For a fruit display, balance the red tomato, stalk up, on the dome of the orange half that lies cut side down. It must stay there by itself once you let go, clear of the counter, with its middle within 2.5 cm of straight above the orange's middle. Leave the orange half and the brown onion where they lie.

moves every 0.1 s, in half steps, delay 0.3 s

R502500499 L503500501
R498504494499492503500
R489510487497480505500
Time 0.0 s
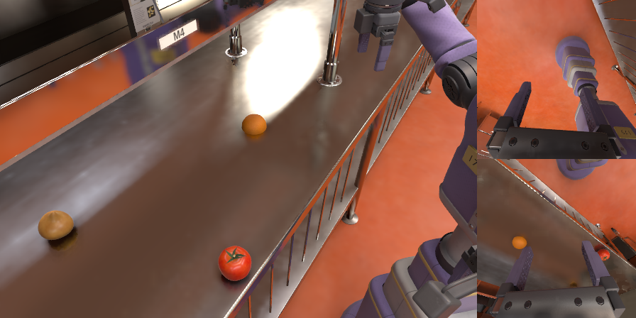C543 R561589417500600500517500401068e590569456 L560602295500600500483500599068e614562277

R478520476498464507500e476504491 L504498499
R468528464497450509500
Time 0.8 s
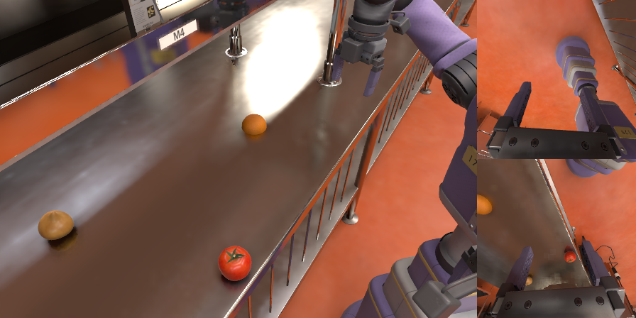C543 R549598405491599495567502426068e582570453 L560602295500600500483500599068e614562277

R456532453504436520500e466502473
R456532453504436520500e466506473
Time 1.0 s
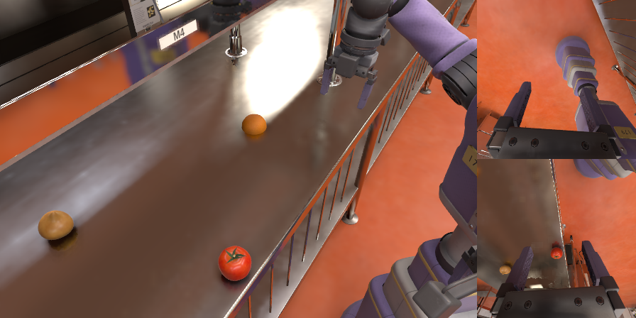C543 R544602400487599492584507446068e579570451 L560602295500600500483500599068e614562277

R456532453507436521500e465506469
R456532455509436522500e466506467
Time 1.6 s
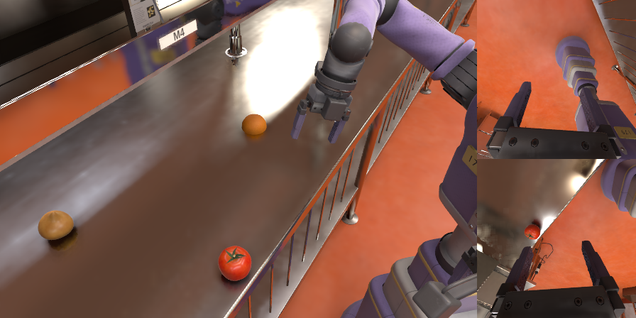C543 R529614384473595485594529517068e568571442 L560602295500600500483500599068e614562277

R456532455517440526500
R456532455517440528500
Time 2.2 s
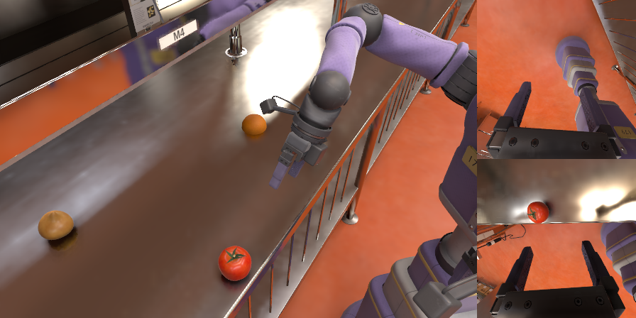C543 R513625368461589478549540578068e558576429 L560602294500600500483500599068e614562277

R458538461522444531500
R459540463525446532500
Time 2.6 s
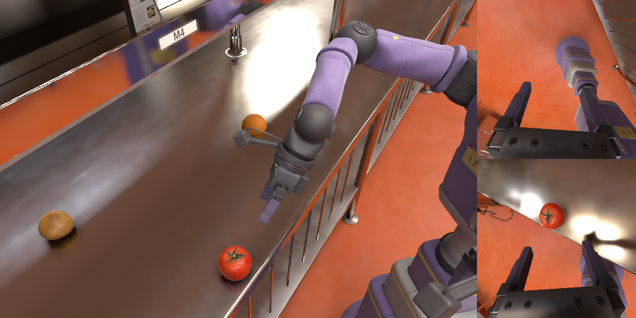C543 R504634357454584473501531595068e553581420 L560602294500600500483500599068e614562277

R474538479523460526500
R484528488517470520500
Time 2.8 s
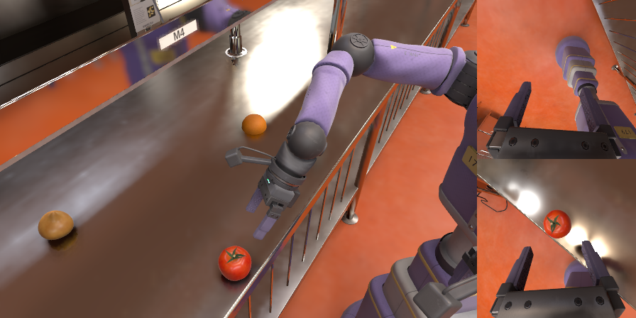C543 R499639353450581471478520595068e552584415 L560602294500600500483500599068e614562277

R493516498508484512500
R499506503502494506500
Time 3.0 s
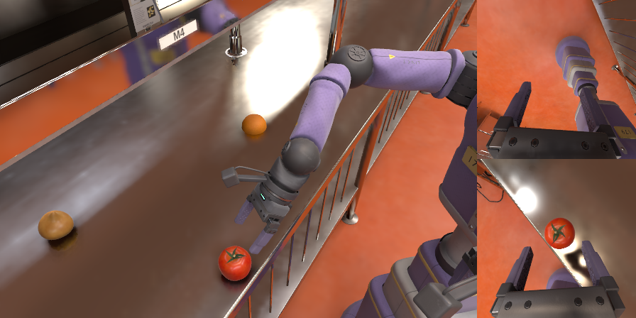C543 R495644350447579469460509591068e551588410 L560602294500600500483500599068e614562277

hold
hold
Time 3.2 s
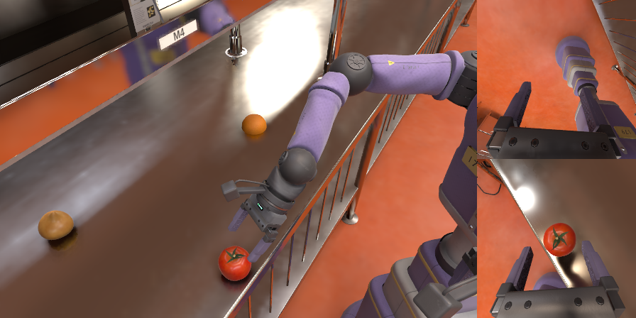C543 R494647348445577468451501587068e550591408 L560602294500600500483500599068e614562277

hold
hold
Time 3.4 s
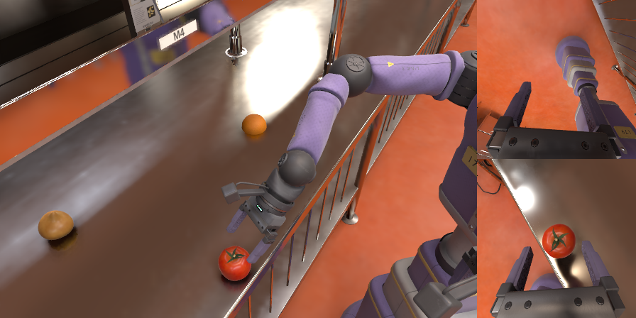C543 R493647348444576468450500587068e550591407 L561602294500600500483500599068e614562277

R506496505
R506496506
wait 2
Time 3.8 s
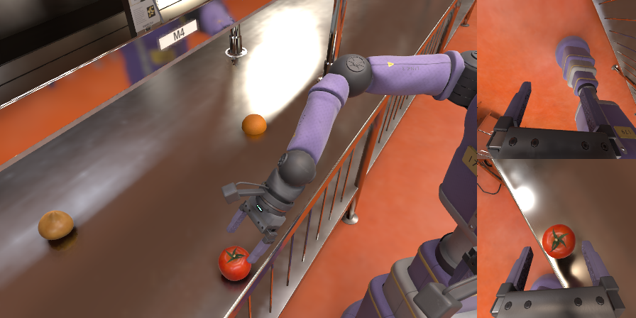C543 R493647348444576468450500587068e550591407 L561602294500600500483500599068e614562277

hold
R500514500
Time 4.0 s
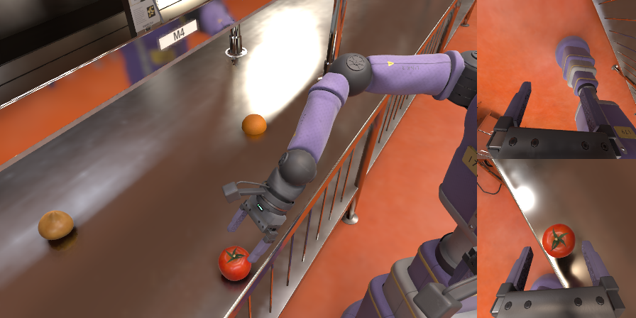C543 R493647348444576468450500587068e550591408 L561602294500600500483500599068e614562277

R495530497
R490542495
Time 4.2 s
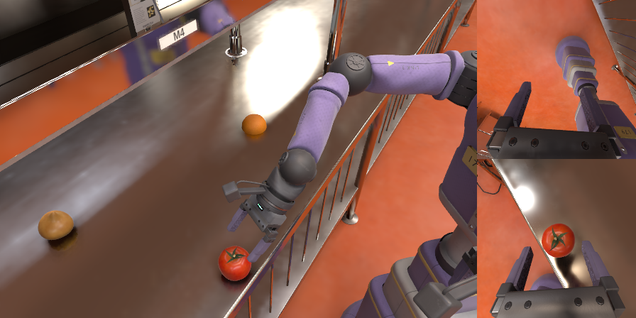C543 R493647349444576468450500587068e550591408 L561602294500600500483500599068e614562277

R487548493
R490544495
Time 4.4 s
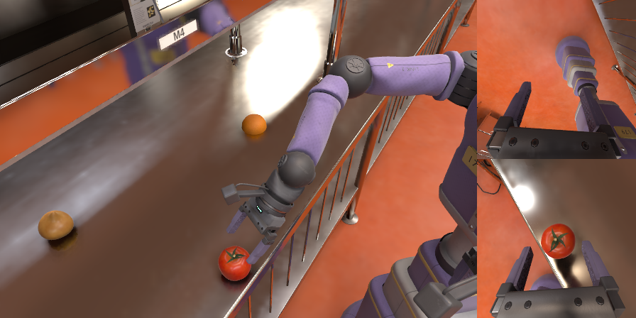C543 R493649348444576468450500587068e550592407 L561602294500600500483500599068e614562277

R492536496
R496526499
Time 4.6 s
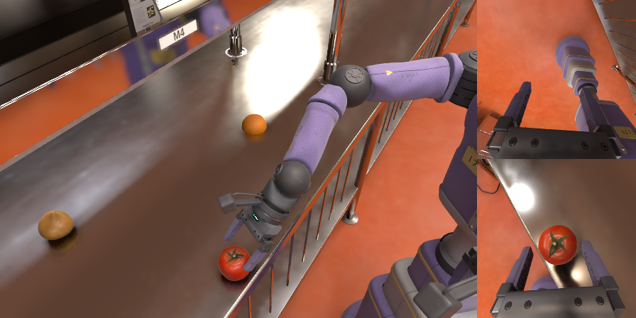C543 R491654347444577468450500587068e550596405 L560602294500600500483500599068e614562277

R500518500
R503512501
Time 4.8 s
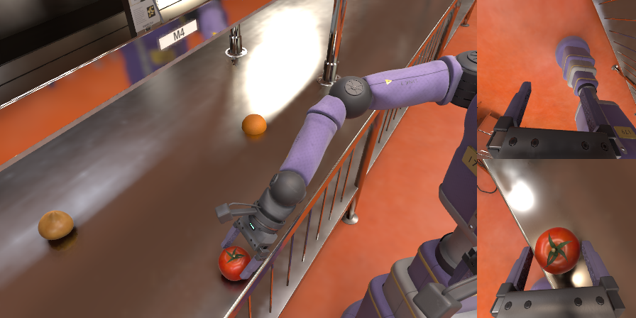C543 R489659346444577468450500587068e550600402 L560602294500600500483500599068e614562277

R503506501
hold
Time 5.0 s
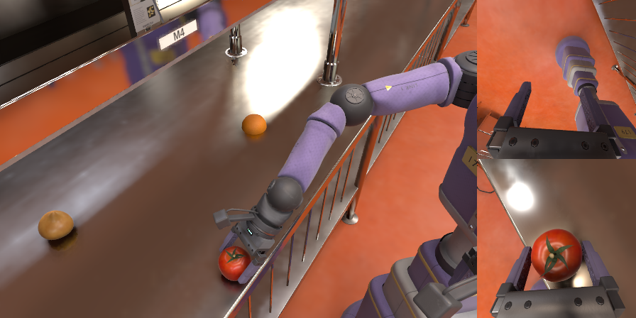C543 R488662346444577468450500587068e551603399 L561602294500600500483500599068e614562277

hold
hold
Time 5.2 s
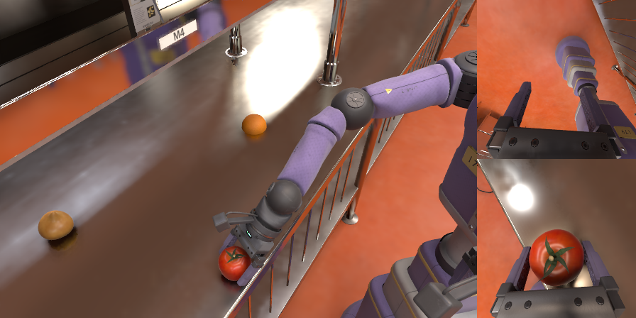C543 R488664346444576468450500587068e551604398 L561602294500600500483500599068e614562277

R506498505500500500497
hold
hold
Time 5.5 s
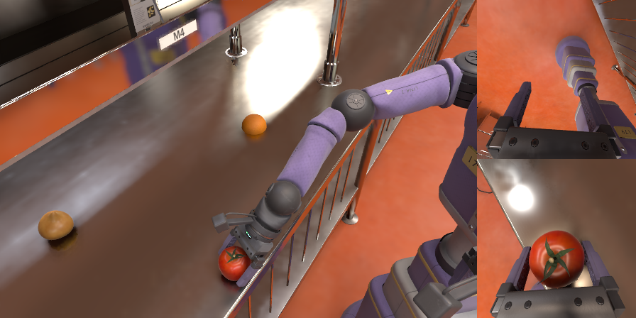C543 R488664345444576468450500587068e552605398 L561602294500600500483500599068e614562277

R507498502500500500497
hold
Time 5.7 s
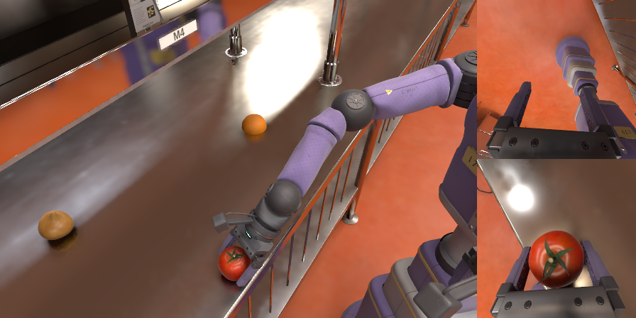C543 R488664346444577468450500587066e552605398 L561602294500600500483500599068e614562277

hold
R506492505
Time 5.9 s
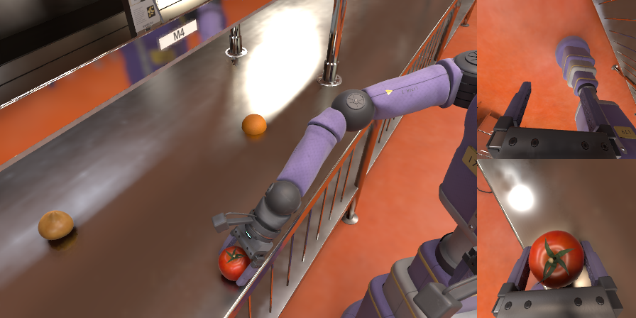C543 R488664345444577468450500587064e552605398 L561602294500600500483500599068e614562277

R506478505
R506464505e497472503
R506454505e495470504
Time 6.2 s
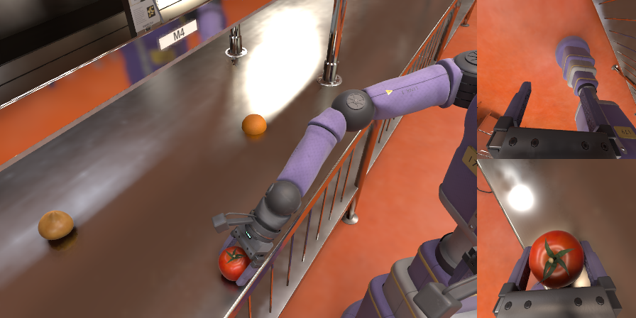C543 R488664345444577468450500587064e552605398 L561602294500600500483500599068e614562277

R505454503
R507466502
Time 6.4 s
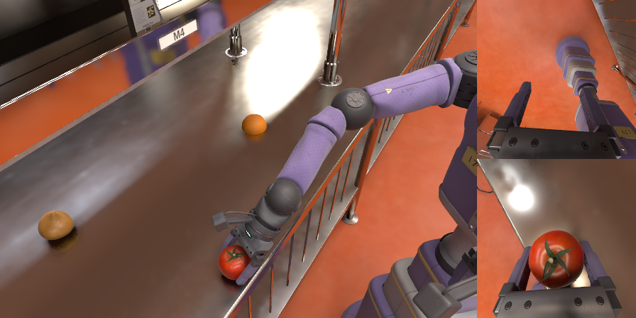C543 R488662345444577468450500587064e551604398 L560602294500600500483500599068e614562277

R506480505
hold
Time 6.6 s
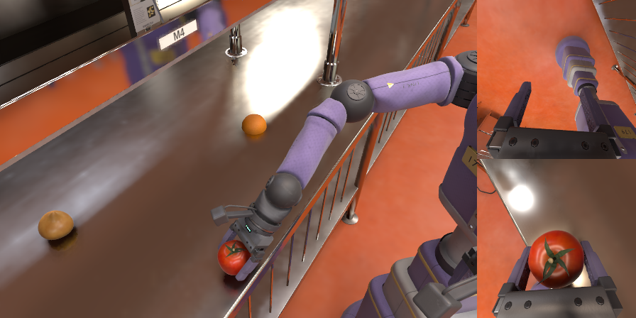C543 R488657346444577468450500587065e551599399 L561602294500600500483500599068e614562277

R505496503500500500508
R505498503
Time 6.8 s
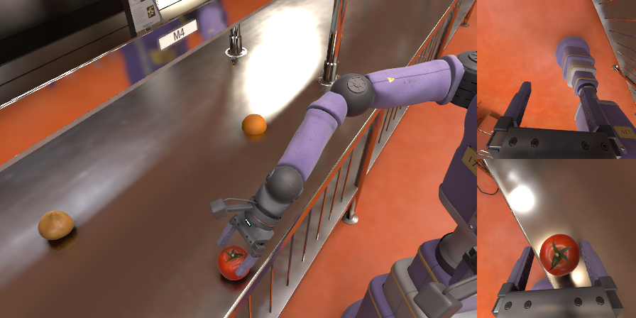C543 R488653345444577468450500587066e550597400 L561602294500600500483500599068e614562277

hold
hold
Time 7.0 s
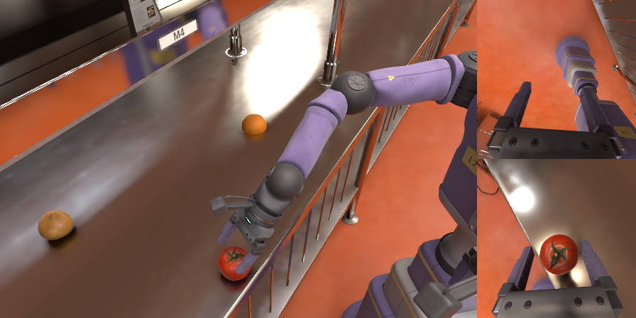C543 R488653346444577468450500587066e550597401 L561602294500600500483500599068e614562277

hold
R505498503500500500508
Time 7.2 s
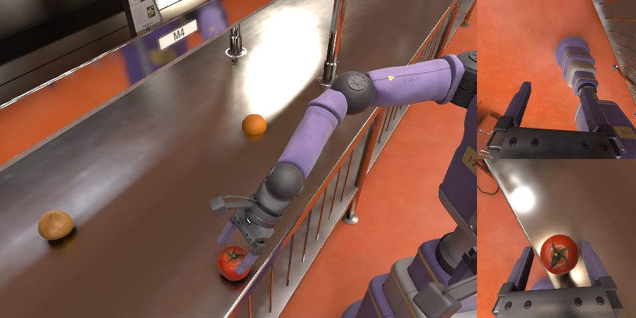C543 R488652346444577468450500587066e550597401 L560602294500600500483500599068e614562277

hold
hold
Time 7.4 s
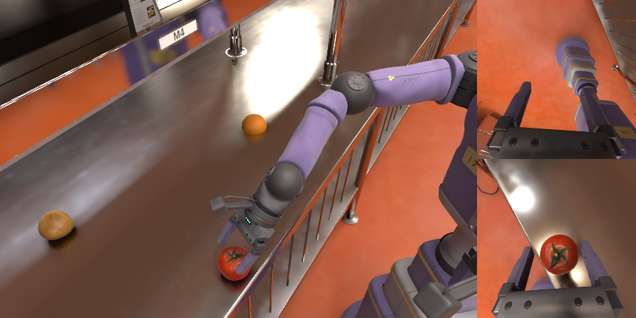C543 R488652346444577468450500587064e550597401 L561602294500600500483500599068e614562277

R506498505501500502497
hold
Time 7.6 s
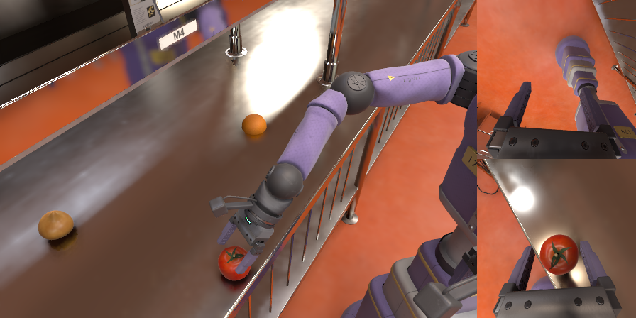C543 R488652345445577468450500587064e550597400 L561602294500600500483500599068e614562277

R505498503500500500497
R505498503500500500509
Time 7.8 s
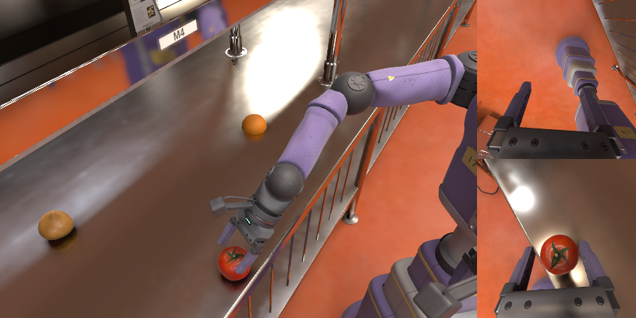C543 R488653345445577468450500587062e550597400 L561602294500600500483500599068e614562277

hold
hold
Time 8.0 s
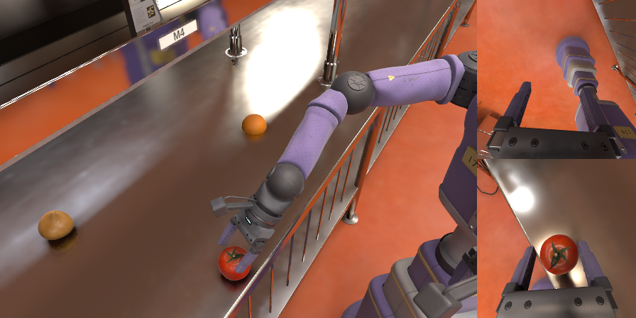C543 R488652346444577468450499587059e550597401 L561602294500600500483500599068e614562277

hold
hold
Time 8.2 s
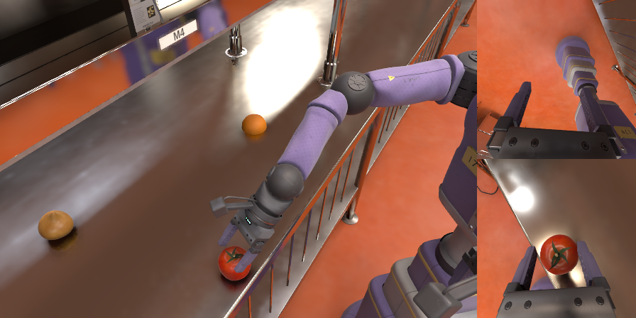C543 R488652345444577468450499587060e550597400 L561602294500600500483500599068e614562277

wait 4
R506500505
hold
hold
R505512503
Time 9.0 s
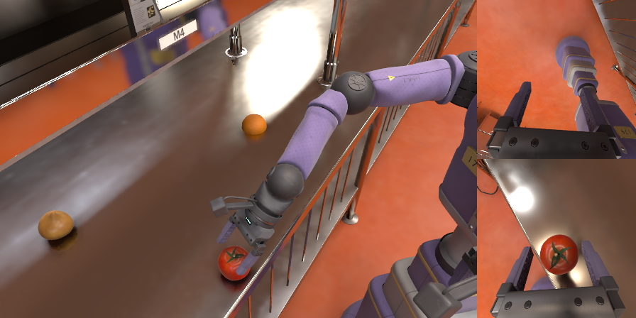C543 R488652345444577468450499587068e550597400 L561602294500600500483500599068e614562277

R506528505
R504536505
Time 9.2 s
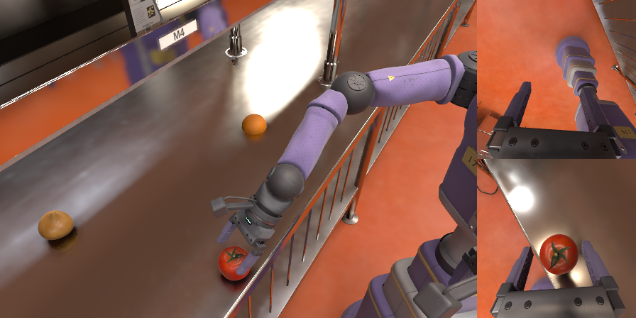C543 R488653346444577468450499587068e550597401 L561602294500600500483500599068e614562277

R505536503
R507526502
